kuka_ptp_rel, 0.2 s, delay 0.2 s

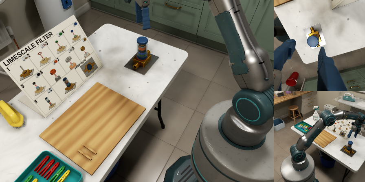R joints 6 40 69 0 72 102, 687 -72 248, 0 0 -100, 95 -32 0, 68. Torso joints 106. Base. Camera -48 597 876, 49 -43 -76, -66 -75 0

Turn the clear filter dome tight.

END
